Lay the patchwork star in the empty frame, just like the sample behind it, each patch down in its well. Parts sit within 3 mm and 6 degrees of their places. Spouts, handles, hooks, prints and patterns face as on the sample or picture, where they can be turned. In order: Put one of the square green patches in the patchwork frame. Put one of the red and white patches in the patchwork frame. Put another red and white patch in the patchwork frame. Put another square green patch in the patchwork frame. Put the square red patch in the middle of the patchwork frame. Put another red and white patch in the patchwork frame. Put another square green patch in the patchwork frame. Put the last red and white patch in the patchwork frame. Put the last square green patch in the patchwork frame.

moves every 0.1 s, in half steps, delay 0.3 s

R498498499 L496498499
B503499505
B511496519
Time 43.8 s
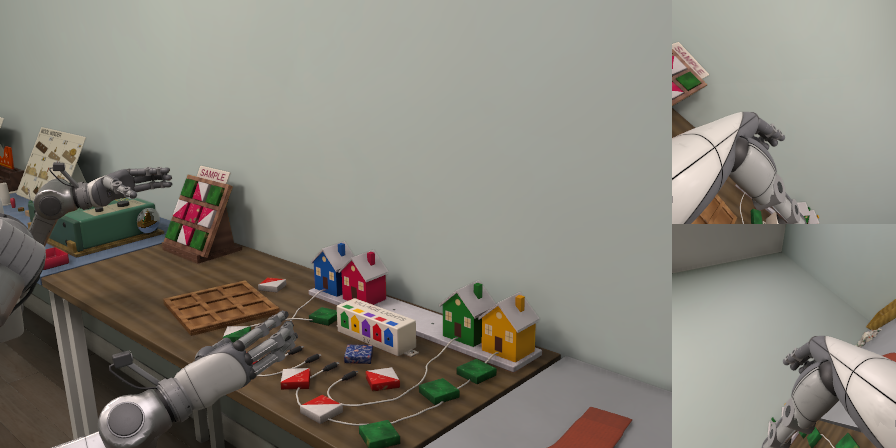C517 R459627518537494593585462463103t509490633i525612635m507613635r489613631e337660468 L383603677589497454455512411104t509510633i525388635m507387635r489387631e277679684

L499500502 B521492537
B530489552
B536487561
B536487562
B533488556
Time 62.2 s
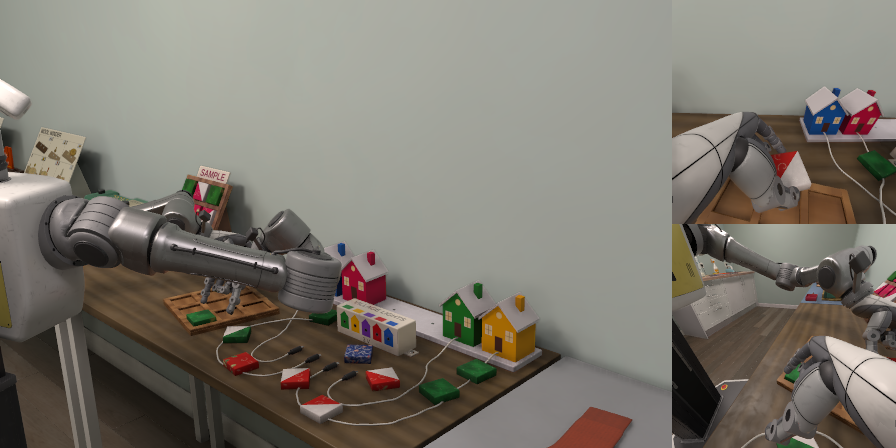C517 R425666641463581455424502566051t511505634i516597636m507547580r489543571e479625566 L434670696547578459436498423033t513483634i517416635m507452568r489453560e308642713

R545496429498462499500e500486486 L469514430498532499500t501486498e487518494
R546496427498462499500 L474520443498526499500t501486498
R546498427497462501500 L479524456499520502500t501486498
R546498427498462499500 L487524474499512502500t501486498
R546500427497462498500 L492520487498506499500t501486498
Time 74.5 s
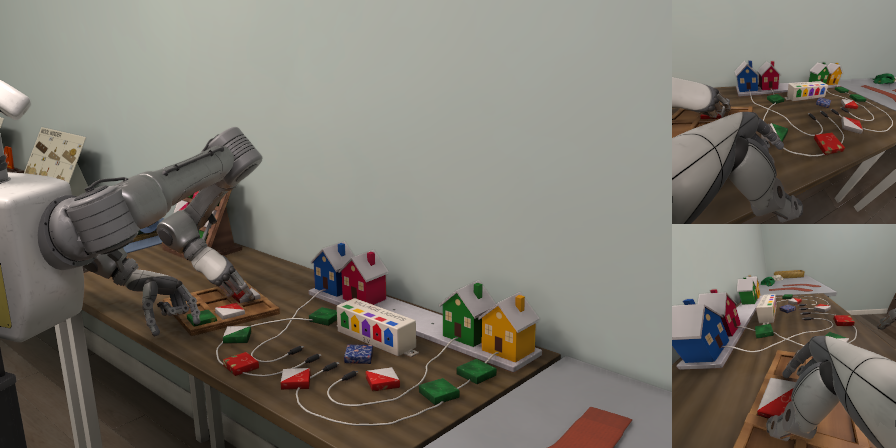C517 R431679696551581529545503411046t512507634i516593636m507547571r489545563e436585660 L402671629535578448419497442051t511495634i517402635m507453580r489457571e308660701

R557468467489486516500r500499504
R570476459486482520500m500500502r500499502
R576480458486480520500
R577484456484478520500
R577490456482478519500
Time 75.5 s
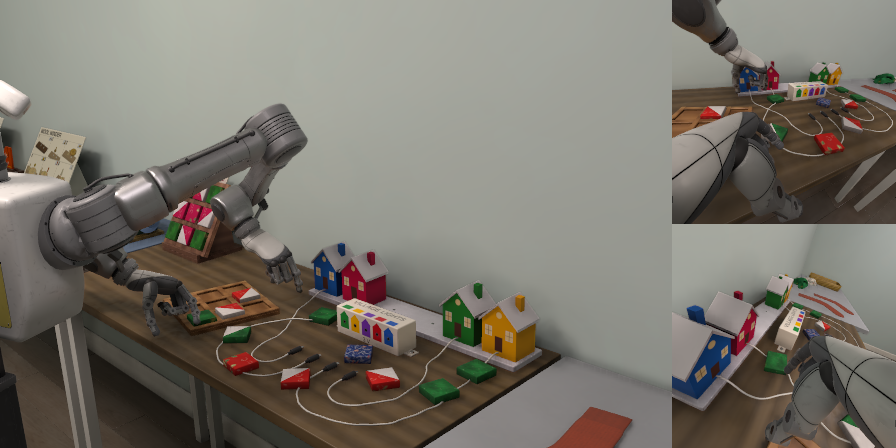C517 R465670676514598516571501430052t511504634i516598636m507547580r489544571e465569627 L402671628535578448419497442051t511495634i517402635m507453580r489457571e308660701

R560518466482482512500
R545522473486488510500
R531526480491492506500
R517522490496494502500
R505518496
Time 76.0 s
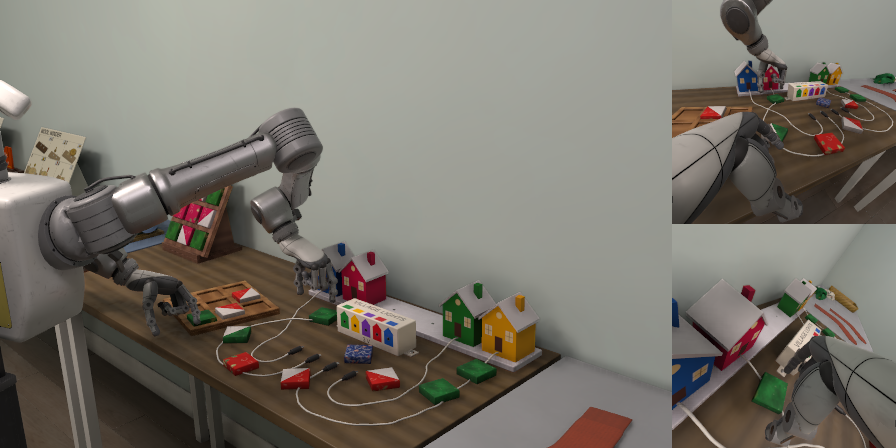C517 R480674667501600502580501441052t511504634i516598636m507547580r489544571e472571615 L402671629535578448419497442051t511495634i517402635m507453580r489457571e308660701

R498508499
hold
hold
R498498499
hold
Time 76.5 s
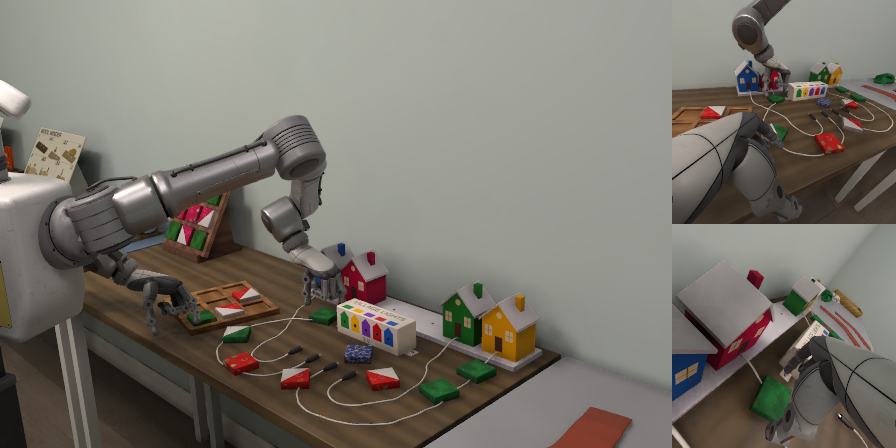C517 R483679666500600500582500443052t511504634i516598636m507547580r489544571e473574615 L402671629535578448419497442051t511495634i517402635m507453580r489457571e308660701

R497500498t500502500
R495508497498500499500t501505500i500496500
R493518495t501508500i500493500
R493524495t502510500i500490500
R495522497t502511500i500490499
R497512498t502509500i500490499
Rt500502500i500498500
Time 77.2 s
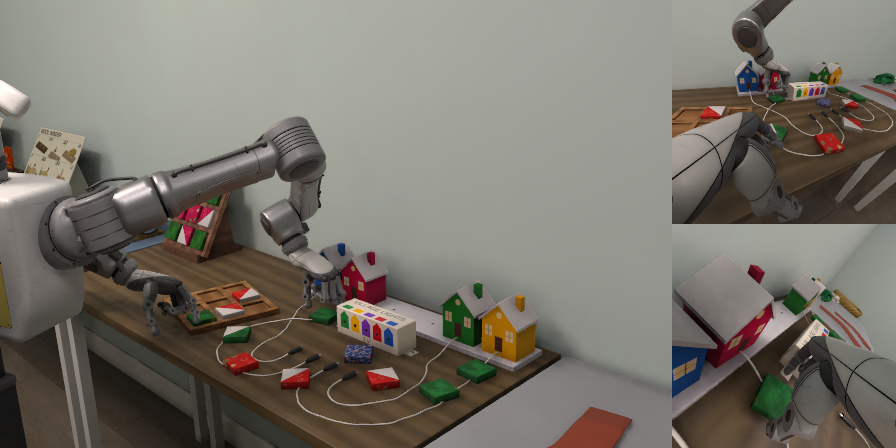C517 R482682665500600500582500443043t512511634i516592636m507547580r489544571e472576616 L402671629535578448419497442051t511495634i517402635m507453580r489457571e308660701

Rt500507499i501493500m500500497r500500497
R498500499t500513499i501488499
Rt500512498m500500496r500500497
Rt501515498i501486498m500500497r500500497
Rt501515498i501485498m500500497r500500497
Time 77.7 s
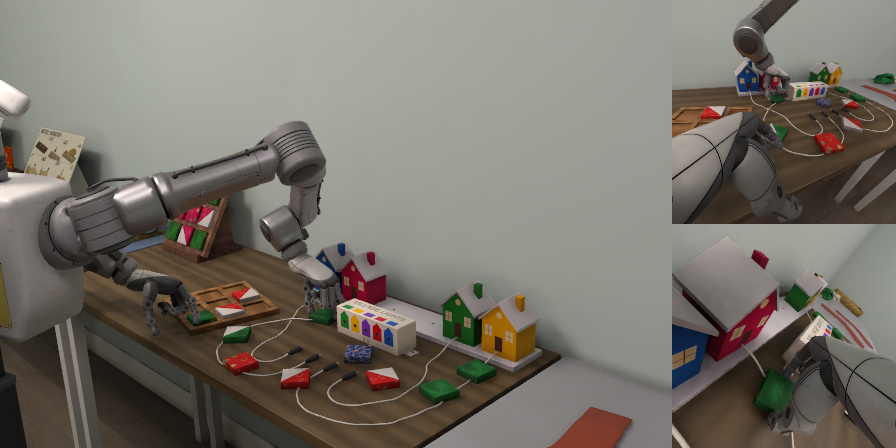C517 R482684665500600500582500443033t513517634i517585635m507547578r489544569e473577617 L402671629535578448419497442051t511495634i517402635m507453580r489457571e308660701

Rt500515498m500500497r500500497
Rt500515498m500500497r500501497
Rt501515498m500500497r500501497
R498498499t501515498m500500497r500501497
R498490499t500515498m500500497
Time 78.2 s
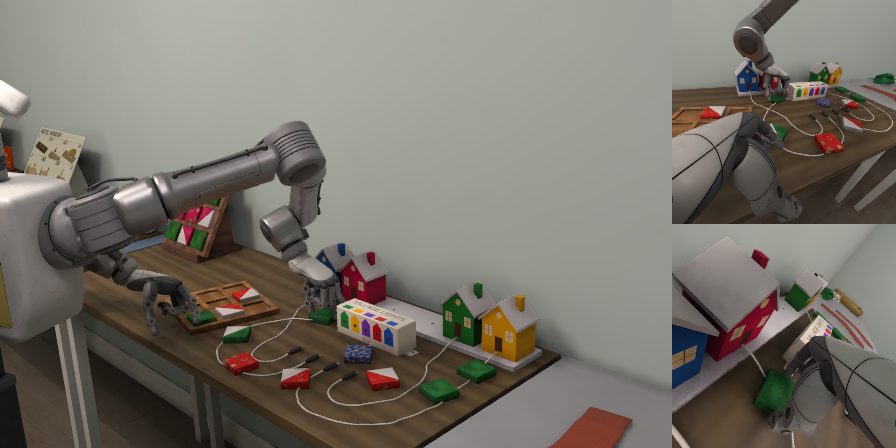C517 R482684665500600500582500443032t513518634i516584635m507547572r489544564e473577617 L402671629535578448419497442051t511495634i517402635m507453580r489457571e308660701

R496480499500502500500t500515498m500501497r500501498
R489466505500508500500t500515498
R483460510500514500500t500515498r499502499
R476462517500522500500t500515498
R470468523500528500500t500515498
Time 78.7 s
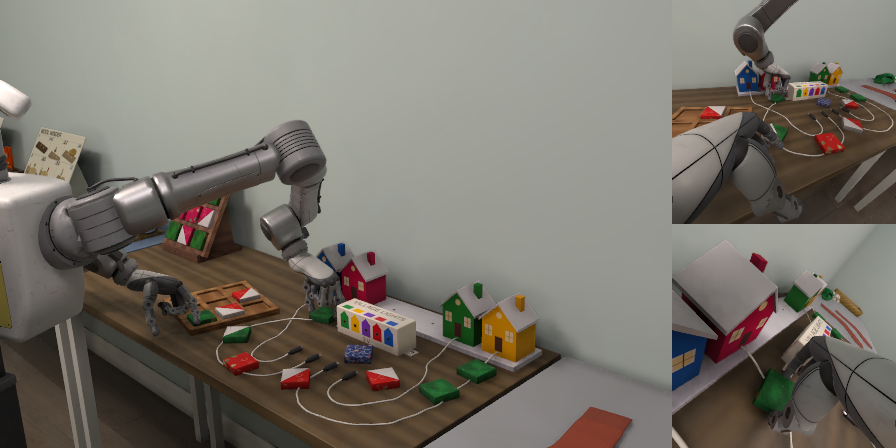C517 R482682665500600500581500442032t513517634i516584635m507548568r489545561e472575616 L402671629534578448419497442051t511495634i517402635m507453580r489457571e308660701

R465474527500534500500t500515498
R461478529500536500500t500515498e479506544
R461482529500538500500t500515498
R459484530500538500500t500515498
R461488529499538502500t500515498
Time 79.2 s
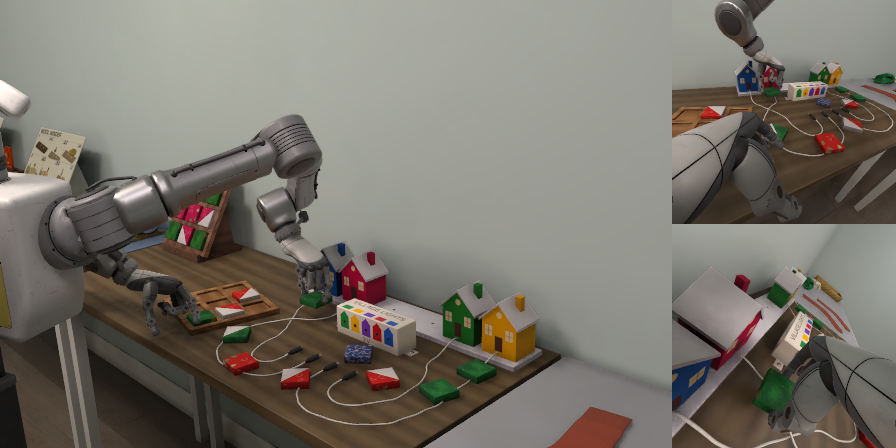C517 R474673671500600500562500422032t513518634i516584635m507548568r488547560e469574623 L402671629535578448419497442051t511495634i517402635m507453580r489457571e308660701

R461488529499538502500t500515498
R461490529500538500500t500515498
R459492528500538500500t500515498
R459494528500538500500t500515498
R461492529500538500500t500515498
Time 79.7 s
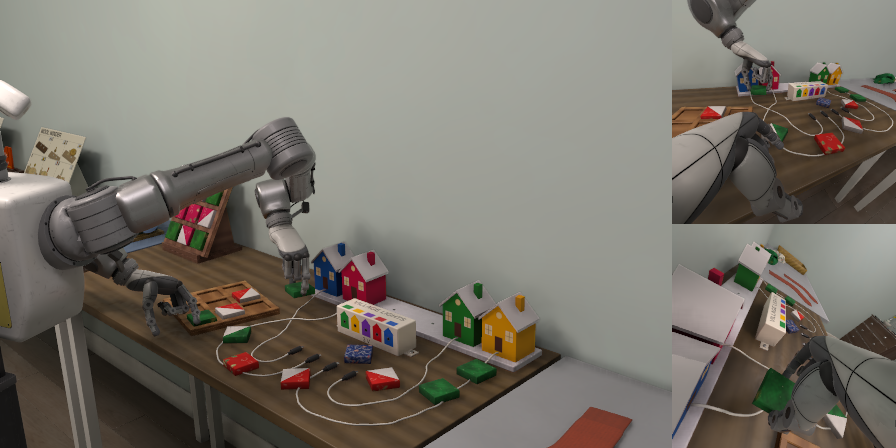C517 R465670679500600499534500406032t513518634i516584635m507548568r488547560e464578632 L402671629535578448419497442051t511495634i517402635m507453580r489457571e308660701

R461494529500538500500t500515498
R461496529500538500500t500515498
R461496529502538501500t500515498
R461496529503538499500t500515498
R461498529501538498500t500515498
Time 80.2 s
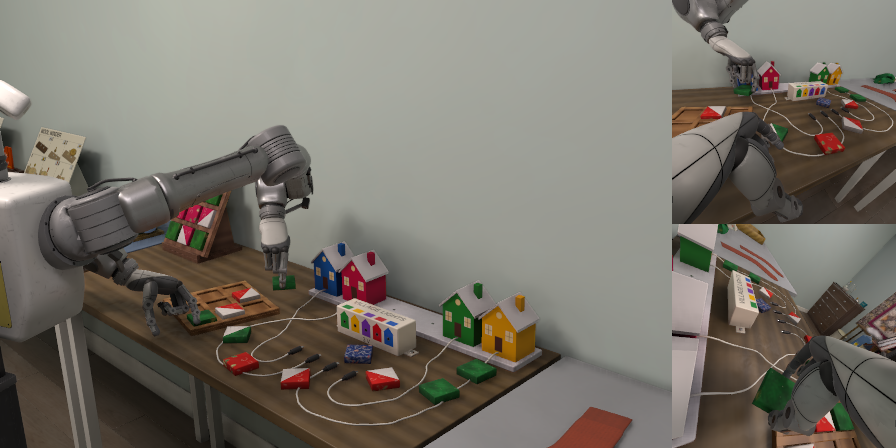C517 R454669687500600499499499400032t513518634i516584635m507548568r488547560e460584639 L402671629535578448419497442051t511495634i517402635m507453580r489457571e308660701

R459500528500536500500t500515498
R459500528502536501500t500515498
R461500529502538501500t500515498e486516517
R461502529500538500500t500515498
R461502529500538500500t500515498
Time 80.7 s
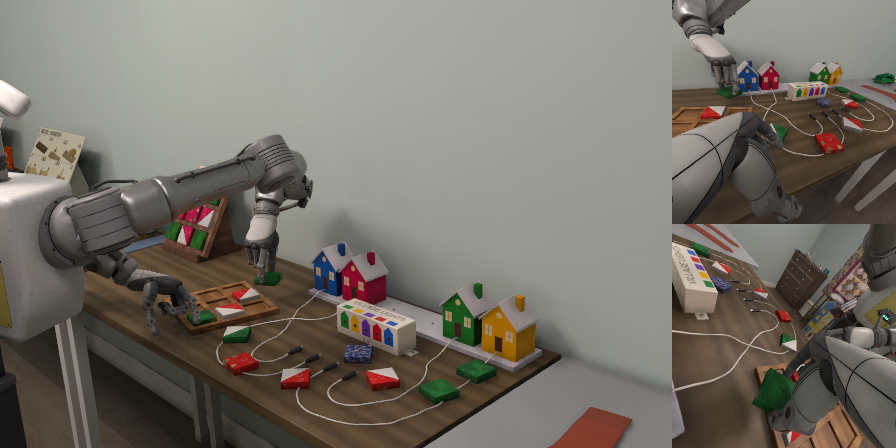C517 R444669695500600499465499406032t513518634i516584635m507548568r488547560e457589643 L402671629535578448419497442051t511495634i517402635m507453580r489457571e308660701

R459504528502538501500t499515498
R459504528502538501500t499515498i502486498
R461506529502538501500t499515498
R462508527502538501500t499515498
R464512524501536498500t499515498
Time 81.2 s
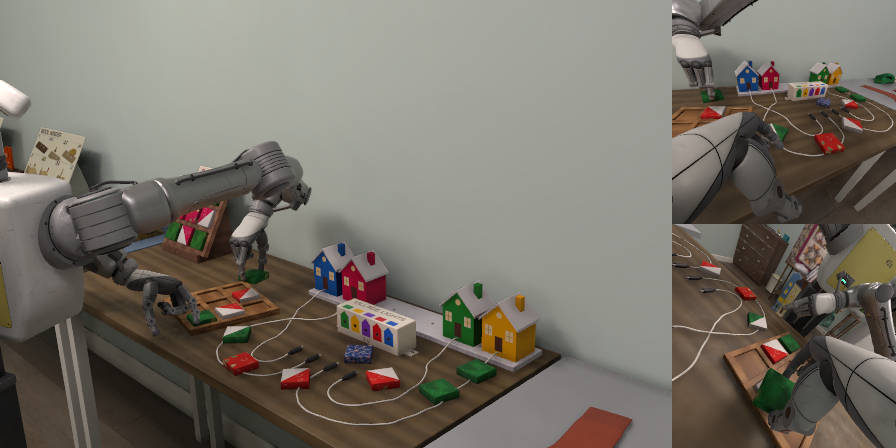C517 R434670703500600499434499425032t513518634i516584635m507548568r488547560e455593646 L402671629535578448419497442051t511495634i517402635m507453580r489457571e308660701

R468514522501530498500t499515498
R472516519502524501500t499515498
R478518514502520501500t499515498
R487518508502512501500t499515498
R493514503503506499500t499515498
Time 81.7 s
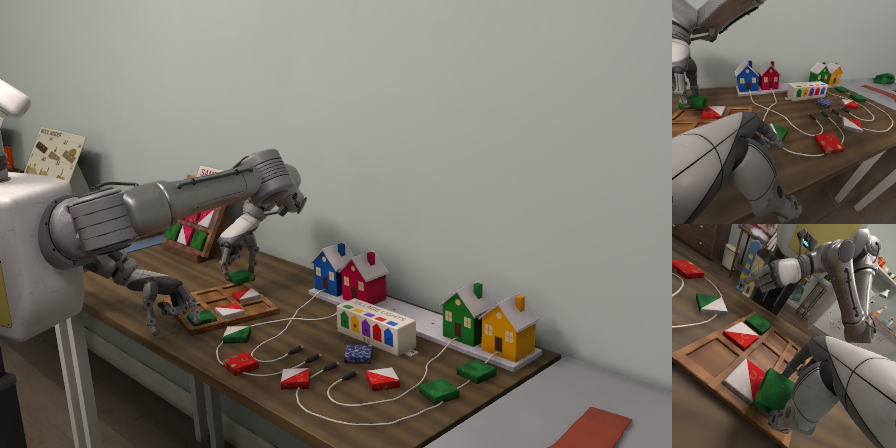C517 R425673710500600499414499449032t513518634i517584635m507548568r488547560e454597647 L402671629535578448419497442051t511495634i517402635m507453580r489457571e308660701

R496508499t500515498
R497502498500500500500t500515498
Rt500515497
Rt500515498
Rt500515498
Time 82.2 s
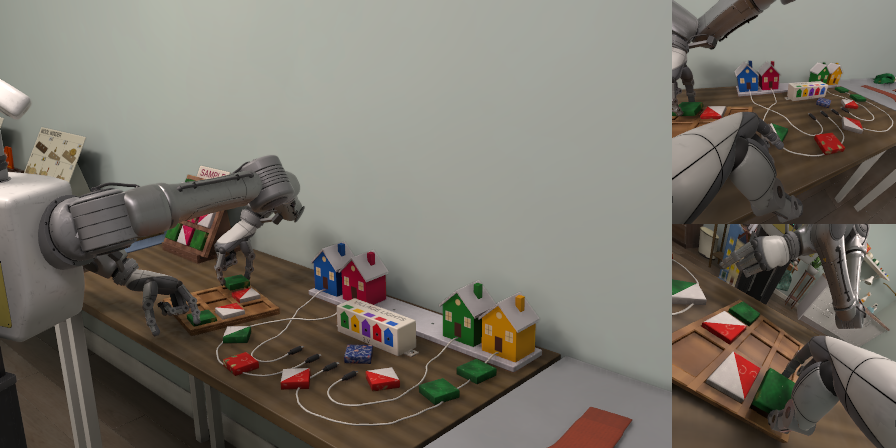C517 R423678712500600500410500456032t513518634i517584635m507548568r488547560e454600647 L402671629535578448419497442051t511495634i517402635m507453580r489457571e308660701

R497498501t500515498
R496500502t500515498
R495506504t500515498
R496512502t500515498
R497512501t500515498
R498510499t500515498
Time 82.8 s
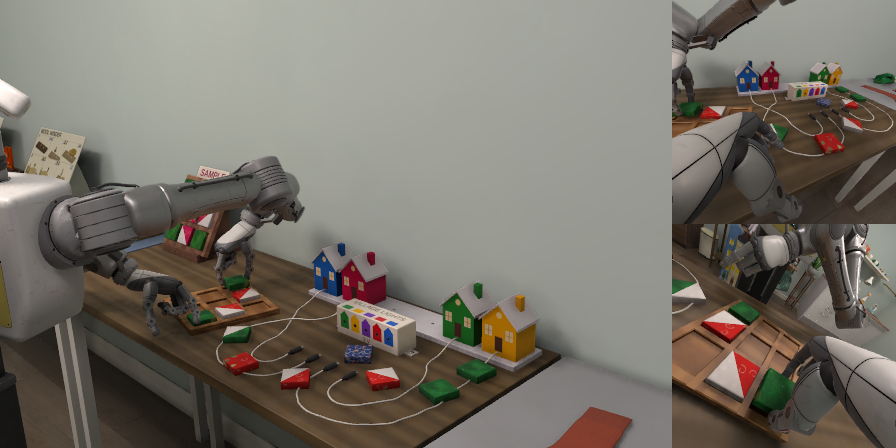C517 R423678712499600500410499456032t513518634i517584635m507548568r488547560e453600648 L402671629535578448419497442051t511495634i517402635m507453580r489457571e308660701

R498506499t500515498
Rt500515498
Rt500515498
R497500501t500515498
Rt500515498
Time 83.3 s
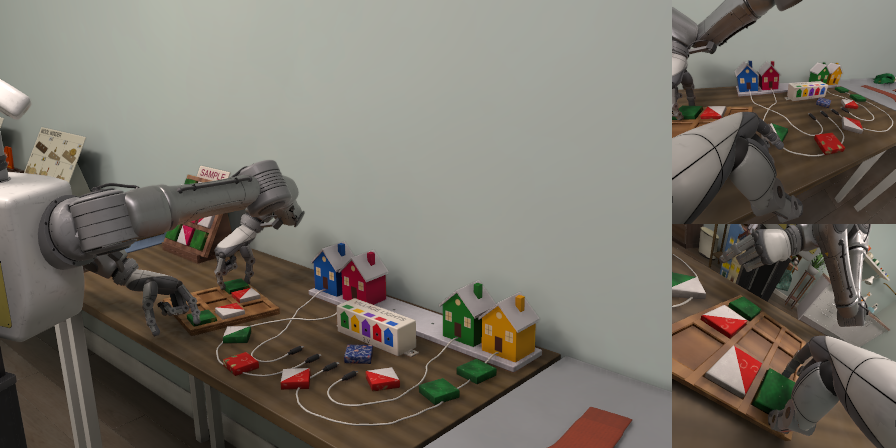C517 R423681713499600500410499456032t513518634i517585635m507548568r488547560e452602649 L402671629535578448419497442051t511495634i517402635m507453580r489457571e308660701

R497500498t500514498
Rt500514498
Rt500515498
Rt500510499i500490499
Rt500503500i500497500
R498496499t500499500i500501500
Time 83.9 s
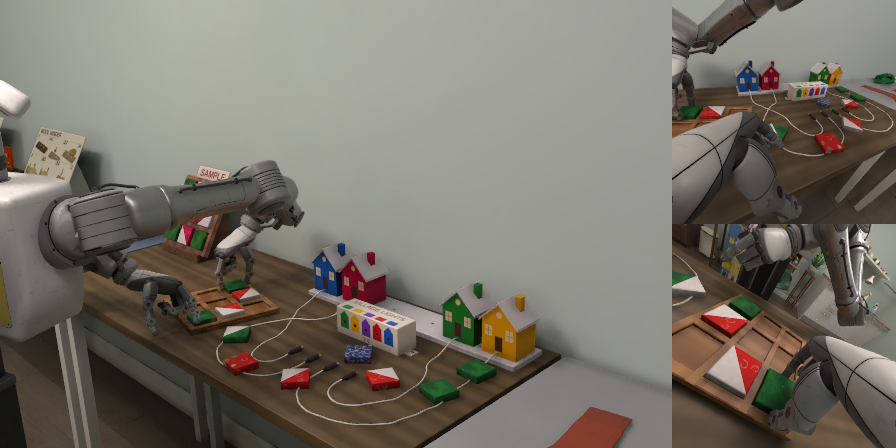C517 R423681713499600500410499456032t513518634i517584635m507548568r488547560e452602649 L402671629535578448419497442051t511495634i517402635m507453580r489457571e308660701

hold
Rt500499500i500501500 L499498497
L503492495
R497496498t499497500i500503500 L510488492
R497488498t499493500i500506500m500499504r500498504 L526488484
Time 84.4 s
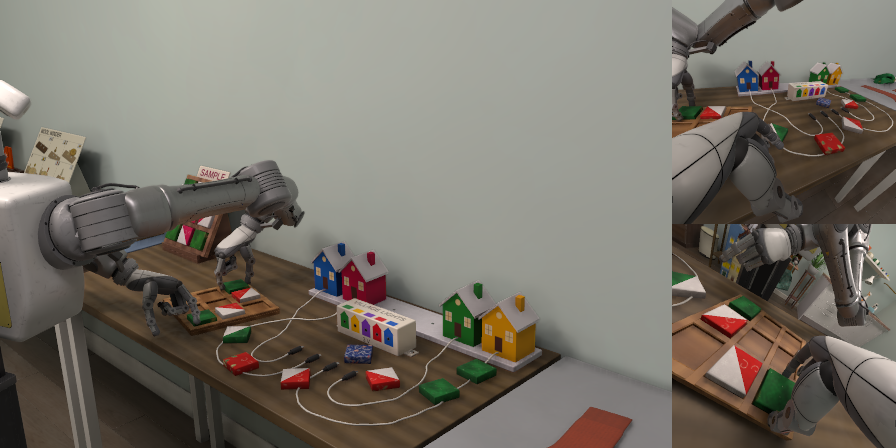C517 R423681713499600500410499456035t513516634i517586635m507548568r488547560e452602649 L402671629535578448419497442051t511495634i517402635m507453580r489457571e308660701

R501476496t499491500i500509500m500498507r501497507 L542490475
R507466486498496499500t499492500i500508500m500498508r501497507 L557494467502500501500
R518460471497492498500m500500507r500499506 L570498459e571498461
R530462453495486497500m500501505r500500504 L582504452e573500451
R542466436492482494500m500501503r500500503 L586508450e573492451
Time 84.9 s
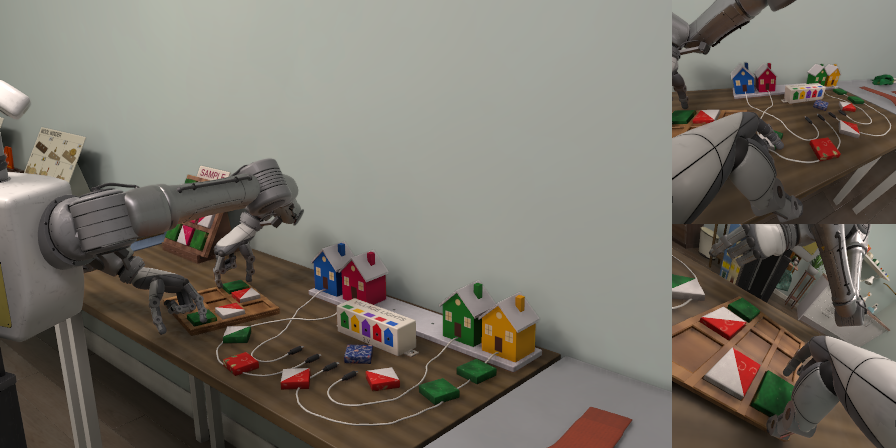C517 R423678712499600500410499455046t512508634i517594636m507547573r489544565e453599648 L409669625534578448419497442051t511495634i517402635m507453580r489457571e319658697

R551472423490478493500m500500502 L581514454e572470467
R557476415488476492500 L571520461e566454482
R557478411487474491500 L552526470e552454492
R557482411488474489500 L536530479e535464495
R557486411490474490500 L517526490e519476501
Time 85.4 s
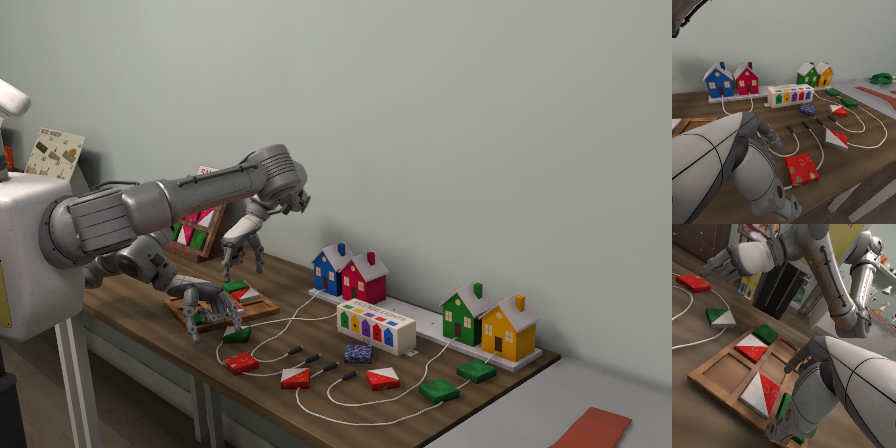C517 R434670697504600495418501442051t511505634i517597636m507547580r489544571e461589638 L431672613533579448418497442051t511495634i517402635m507453580r489457571e339652687

R558488409488474489500e522470457 L505520496e508486503
R558490409488474489500e521470456 Le502494504
R558492409491474489500e520470453
R559494407491474489500
R559496407492474487500
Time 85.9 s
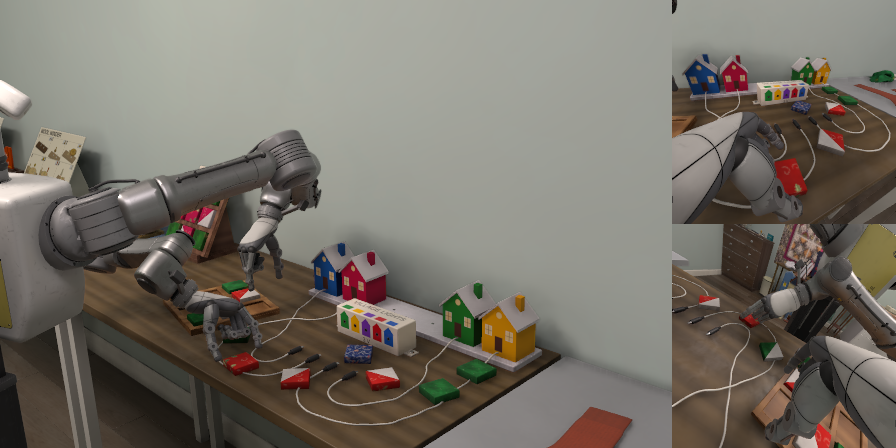C517 R452666671516598488436501423051t511505634i517597636m507547580r489544571e469580625 L438679609534579448419497442051t511495634i517402635m507453580r489457571e344646687

R559498407492476487500
R559498407492474487500
R558498409492474487500
R559500407493474485500
R559502407493474485500e511484439
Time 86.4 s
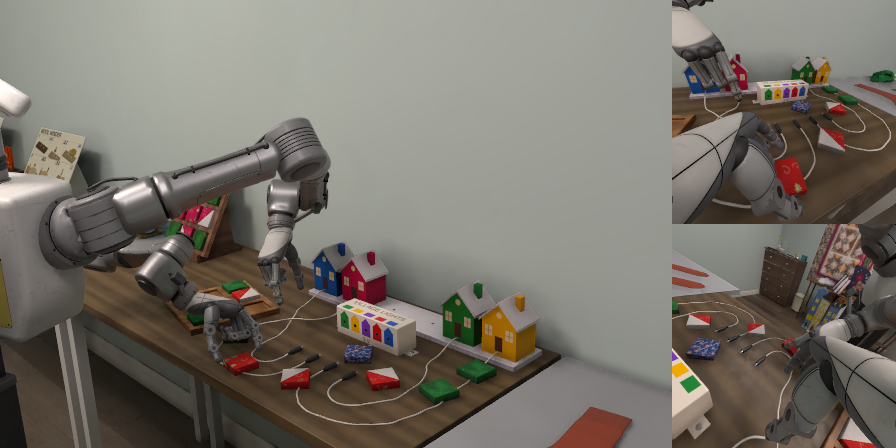C517 R467665649528595488454502411051t511505634i517597636m507547580r489544571e475573609 L438679609534579448419497442051t511495634i517402635m507453580r489457571e344646687

R559504407496474485500e508484435
R559504407496476485500
R558506406497476486500e509504416
R558508406497474486500e508514408
R559512405497474486500e504514403
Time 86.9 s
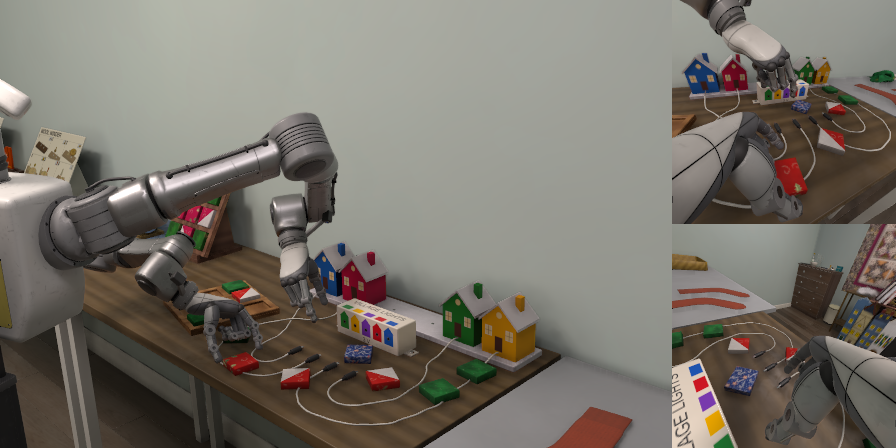C517 R486666623543590493479503402051t511505634i517597636m507547580r489544571e478569589 L438679609534579448419497442051t511495634i517402635m507453580r489457571e344646687

R561514406499474484500e498518401
R558516409499476484500e493518405
R552520414499478487500e488516412
R545524424501480488500e487514428
R536526442500484490500
